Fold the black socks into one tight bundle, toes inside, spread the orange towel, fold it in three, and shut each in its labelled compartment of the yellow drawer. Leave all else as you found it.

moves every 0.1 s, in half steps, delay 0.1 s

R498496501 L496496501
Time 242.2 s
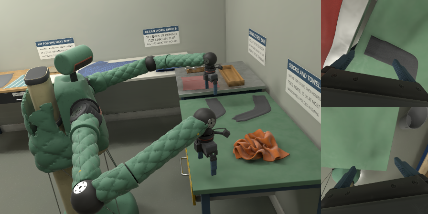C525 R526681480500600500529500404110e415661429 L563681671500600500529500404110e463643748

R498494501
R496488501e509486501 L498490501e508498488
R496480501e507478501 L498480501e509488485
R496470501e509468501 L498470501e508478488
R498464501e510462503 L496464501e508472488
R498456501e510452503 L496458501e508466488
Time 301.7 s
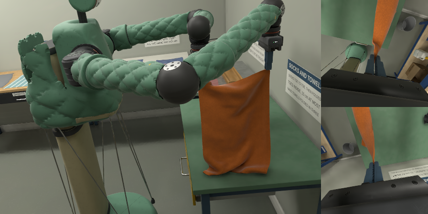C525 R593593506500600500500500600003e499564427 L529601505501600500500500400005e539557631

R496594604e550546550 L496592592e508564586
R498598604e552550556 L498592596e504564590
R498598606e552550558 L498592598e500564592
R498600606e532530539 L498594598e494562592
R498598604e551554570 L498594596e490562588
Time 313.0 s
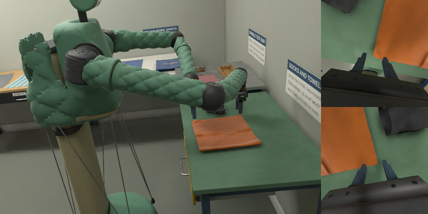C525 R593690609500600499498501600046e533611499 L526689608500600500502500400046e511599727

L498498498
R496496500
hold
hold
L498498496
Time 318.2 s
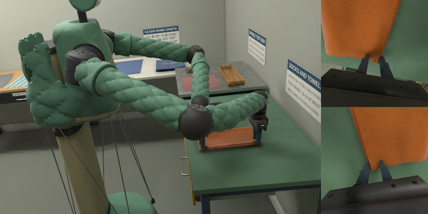C525 R595694534500600500497500600030e510607445 L528693533500600500503500400030e536611656

R500464454 L500466456
R496448450500500500504 L500448462e507478464
R490438460 L500436490
R481438475500500500505 L501436534
R474446491 L503444576
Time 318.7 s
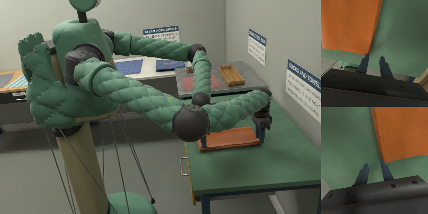C525 R595686525500600500497500600034e506602437 L529686525500600500503500400030e537606649

R468458499498504500500 L504456602500502500508e496476596
R466468503498512500500 L506464606500508500500e492474598
R466474503500526500500 L504470596500516500517e490472590
R464482503502542500500e492500492 L504478588500528502500
R462486506500554500500 L507484582502536502509
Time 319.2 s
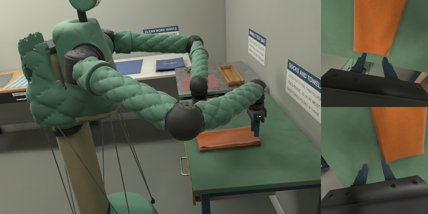C525 R587675522501600500507500600039e501598431 L530673548501600500497500400047e536598673

R462486506500560502500 L509486584502540500500
R462488508500562502500 L509488584500540500510
R462488510500560500500 L509486584500538500500
R462490510500562500500 L508486586500538500509e475474573
R462488508500562500500e496506498 L507486584500540500500
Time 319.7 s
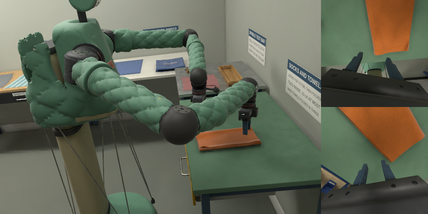C525 R578672523500600500555500584039e497599428 L533670569500600500464500407066e531592694

R462488506500560500500e496504498 L507488580502540500509
R462488506500560500500e496504498 L509486580502540500500
R466490507500554502500 L507488576500544500509
R468492507500546502500 L511490575500550500500
R468496505500540500500 L513494571500556500508
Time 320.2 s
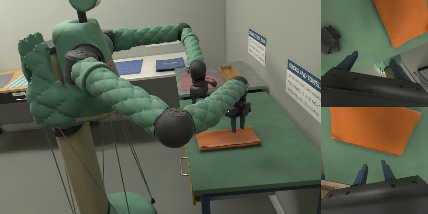C525 R569670525500600500590500544039e494599424 L535667590500600500433500426093e523585713

R468498503500536500500 L511494567502560500500
R470498501500534500500 L511494565502562500509
R472496501500532500500 L511494563500560500500e470484541
R474498501500530500500 L512496559500554500500e472484537
R478496503500524500500 L508496546500542500500
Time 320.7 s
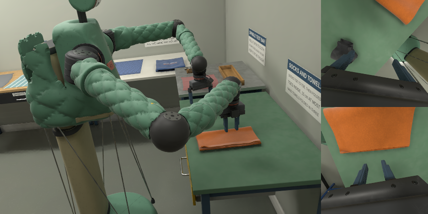C525 R561670525500600500599500512039e490601422 L538666607500600500404500470110e514580727

R484498503500516500500 L505496530500528500500
hold
hold
hold
R498496500
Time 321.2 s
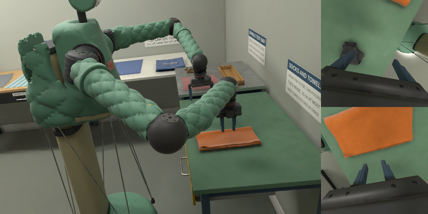C525 R559670526500600500600500500039e489601421 L540665613500600500400500492110e510578732

hold
L498498504
hold
hold
hold
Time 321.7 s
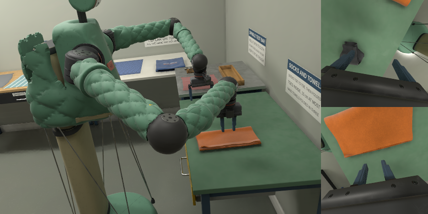C525 R559670525500600500600500500039e489601421 L540666614500600500400500491110e509578732

B498499500
B490495500
B479491500
B467486500
L488490498 B458482500
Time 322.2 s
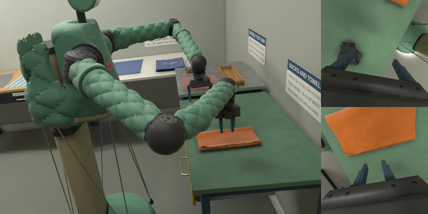C525 R555670524500600500600500500039e484601419 L537666612499600499400499491110e505578730

B450478500
B443476500
B438474501
B436473501
B439474500
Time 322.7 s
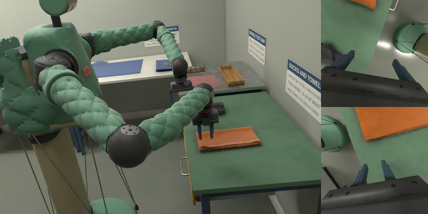C525 R528670513500600500600500500039e458601408 L509666601500600500400500491110e478578720

B441475500
B446477500
B455480500
B463484500
B473489500
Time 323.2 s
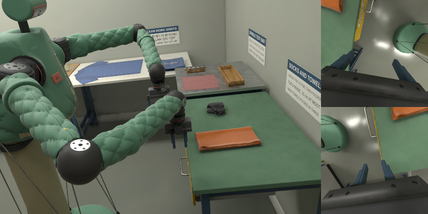C525 R499669500500600500600500500039e430601396 L480665589500600500400500491110e450579707

B485494500
hold
hold
hold
hold
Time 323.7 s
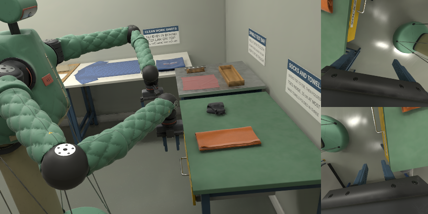C525 R492670498500600500600500501039e423602393 L473666586500600500400500491110e442579704

hold
hold
hold
hold
hold
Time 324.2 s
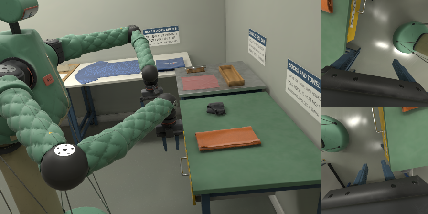C525 R492669498500600500600500500039e422601393 L473665586500600500400500491110e442578704

R495506514500500492500 L498498502
R489514528499500482500
R482528545499500472500
R481536559500500464500 L498496502
R479540567500500462500 L502498504
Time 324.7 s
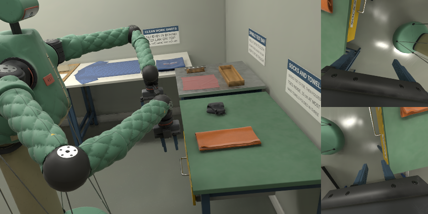C525 R491673503511599500599489500039e422604394 L473665586500600500400500491110e442578705

R479540567500500460500 L512498509
R479540567500500460500 L535500522
R477540567500500460500 L561502535
R479540567500500460500e518560543 L578504545
R483542563502500460500e516562547 L586502550
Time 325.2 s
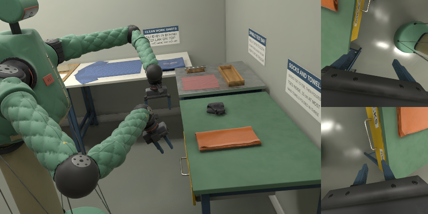C525 R486683518541591500591459500039e425617400 L478666589500600500400500491110e441579706

R497554558502500462500e514568551 L590502552
R512570553500500464500e512576557 L590502552
R526580545499500468500e509572558 L586502550
R534590540499500472500e506568556 L590502550
R545592524501500480500e504556548 L590504550
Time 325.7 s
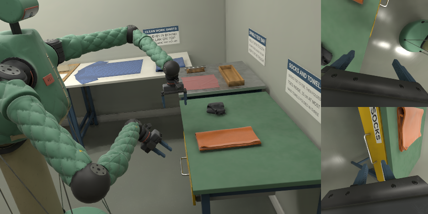C525 R486698533568573500573432500039e428634413 L501667602499600499400499491110e440578708

R550590512501500488500e506542540 L588504550
R550574500 L586502550
R546558498 L588500550e523506473
R540538496e509510522 L586502548e527508467
R534528495500500500484 L590502550502500498500e530514463
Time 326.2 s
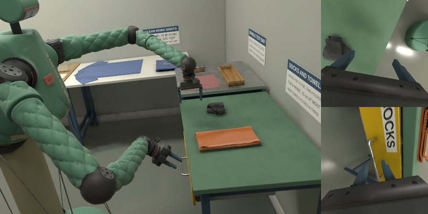C525 R499721538577564500564423500039e429644422 L526669616499600499400499491110e442579705

R522512497 L588506550e530518459
R506508498500500500471 L582518546e532526455
L582526546e534528449
R500498498500500500490 L578542543e537542444
L574542541e541544438
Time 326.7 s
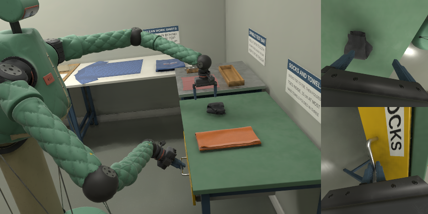C525 R504725538577564499564423500010e430645425 L549673630499600500400499491110e448582698

R500498498 L567542535e539544436
L547528526e532534445
L524514511
L508502504
hold
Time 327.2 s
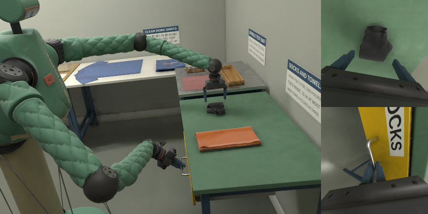C525 R504726538577564499564423500010e430645424 L564682638499600500400499491110e453588689

hold
hold
hold
L498496494
hold
hold
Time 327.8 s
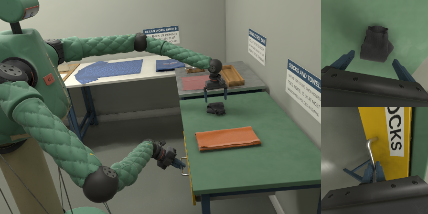C525 R504726538577564500564423500010e430645424 L565683638500600500400500491110e453589688

hold
R492498498 L494510496
R482498497 L494524492
R460498498 L493542488
R438498497 L493548486
R416498498e478514489 L490548490
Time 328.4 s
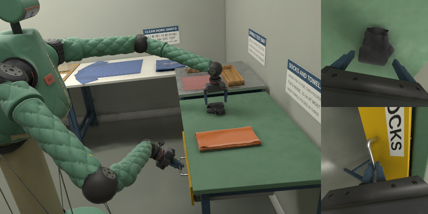C525 R502726538577564500564423500010e429646424 L564686637500600500400500491110e454592687

R406498498e477514487 L494534494500502500492
R402498498e476516489 L496524496
R400498500e473520487 L498520496500500498469
R402498498e472520489 L498508498
R400498498e472520491 L498502500500500500490
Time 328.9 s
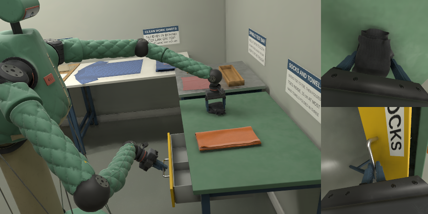C525 R478725538577564499564423500010e422650420 L564698635500600500400500492081e454597685

R400498498e472520491 L498504500500500500490
R402498498e472520493 L498502500502500500490
R400498498e472522495 L498502500502500498490
R400498498e470524495 L498502500500500498490
R400498498e470524497 L498502500500500498490
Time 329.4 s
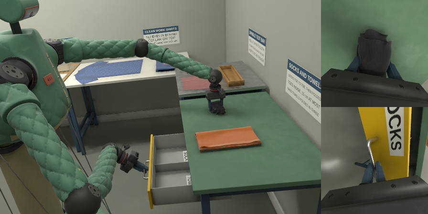C525 R453725538577564499564423500010e414656418 L564698635499600500400499492061e455597684

R402498498e470524497 L498502500502500498490
R402500498e470524499 L498502498502500498490
R402500498e468526501 L498502500500500498490
R412500498e472522501 L498502500500500500490
R426500497e476518501 L496502500500498500490
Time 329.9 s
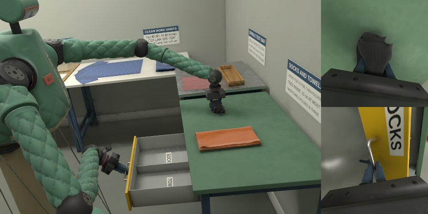C525 R429725538577564500564423500010e405663418 L564697635500600500400500492037e454597684

R446500498e482514499 L496502498502500498490
R456500496e486510499 L498498500502500498490
R472500497e494504498 L498484500500500500490
R484500497 L498468498500500500490
L492444494500500500490e508476496
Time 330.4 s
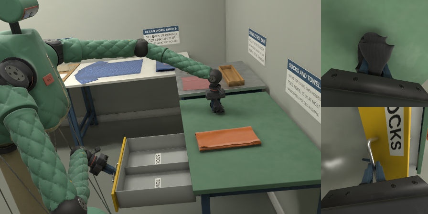C525 R416725538577564500564423500010e400667418 L564697635500600500400500492025e455597684

L485426485500500498490
L473412471500500498490
L464416460500500500490
L468430461
L475450471e508482492
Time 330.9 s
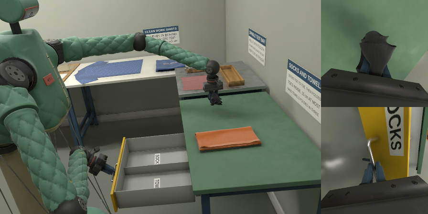C525 R415725538577564500564423500010e400668418 L559680630501600500400501492022e452587690

L485474483
hold
hold
hold
hold
hold
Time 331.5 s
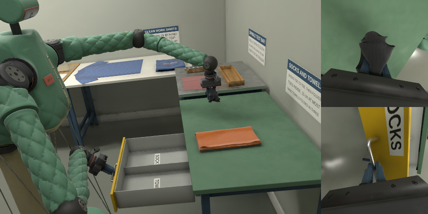C525 R415725538577564500564423500010e400668418 L556674626500600500400500492022e452584691

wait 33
L489496487
R498500496500500500505 L475496473
L456496450502502500500
R498500496500500500510 L441498431502504500500
L430498417500504500500e509500486
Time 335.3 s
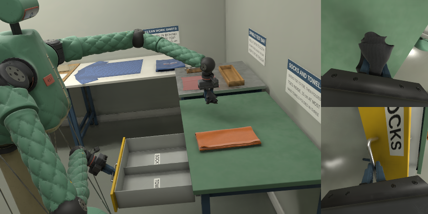C525 R415725538577564500564423500010e400668418 L552674622500600500400500492022e451583692

R500498498500500500508 L426498413500504502500e509500484
L426498413500504502500e513502479
L426502413500504502500e515508475
L428500415500504500500e515506475
L426500415500506500500e517508471
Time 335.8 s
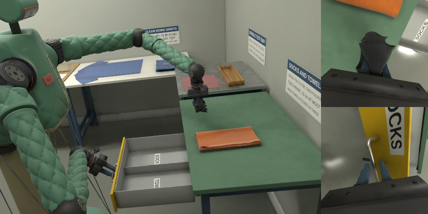C525 R415726538577564500564423500028e400667418 L533674599500600500400500496022e453582690

L422502414e519510467
L421504422500504502500e517512469
L415512434e513512477
L410522446e509518482
L406534458500502500500e505528488
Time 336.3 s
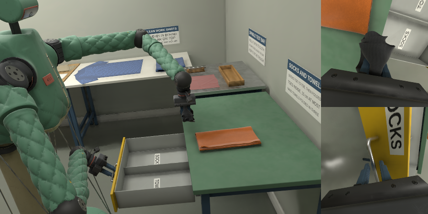C525 R415726538577564500564423500028e400667418 L511677578500600501400500499022e456583685

L401538468e502530490
L399542472e500532494
L399540472e500534494
L399542470e503536488
L403546472e505534484
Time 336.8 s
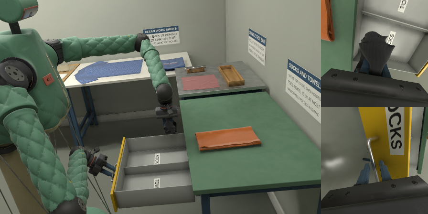C525 R415726538577564500564423500028e400667418 L486688569500600501400500500022e456589684

L419550476
L433562481
L456574490
L478584497
L490588502498500500500e497552482
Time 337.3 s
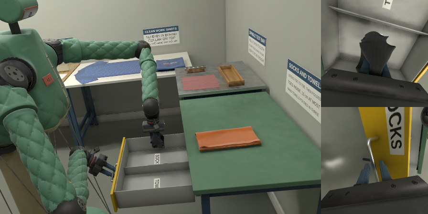C525 R415726538577564500564423500028e400667418 L470704564500600501400500500022e456600680

R498498502 L492590502
L492580500
L494570502500500498510
L496548502500500498508
R496496500 L496530502500500500533
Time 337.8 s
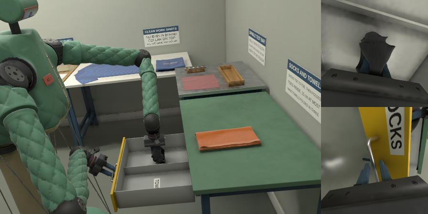C525 R415726538577564500564423500028e400667418 L468725564500600500400500500028e455613676

R490488502 L498510500
R480480501 L498502500500500500540
R472468503500500504500 L500498500500500498540
R468456507501500512500 L498496500500500498538
R475446513501500526500e516490503 L498492500
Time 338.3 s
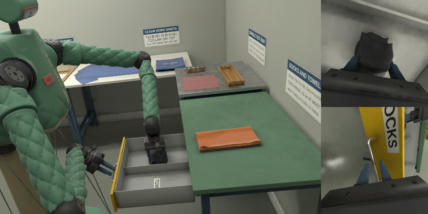C525 R411721538575566500566425500028e399668418 L468728564500600501400500500071e454615675

R489442520500500540506e530484505 L498482502
R503438524500500550500e540480510 L500458502e506474504
R511438525500500554518e544476510 L500432502e510460508
R529442515500500552500e548466502 L500406500e507448514
R550448506500498546511e548456492 L498396504e505446520
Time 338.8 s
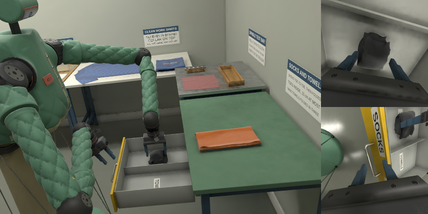C525 R410708542548588500588452500046e405665420 L468720564500600500400500500090e455610676

R574454495500498540500e547446482 L497394518e499442532
R587460490501498534509e543442480 L498406536e488446544
R595462486501498532500e541440482 L499422562e473450563
R595464488501498530500 L496436582e461454576
R600464492499498526500 L498442596e448458588
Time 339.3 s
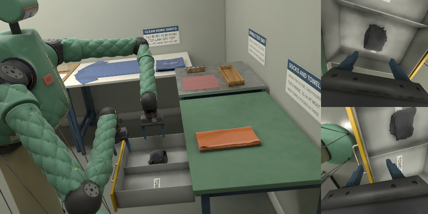C525 R432696541512599501599488502066e416652416 L468695573500600500400500500090e453595687

R598468498499500520500 L498448600e442462586
R604472505499500512500 L497454604e436464585
R606478509 L497462608e430468583
R608480511 L497472606e426478579
R610480511 L499474610e423476575
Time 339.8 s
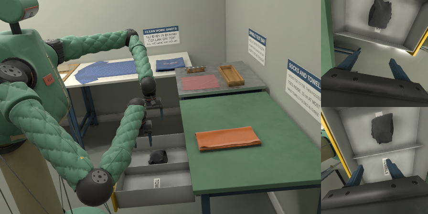C525 R459689541499600500600501502066e427643419 L468683600500600500400500500090e436585711

R606480511 L497478608
R608478511 L499478610
R606480511 L499480608
R610478511 L499478610e418484554
R610480511 L499478608
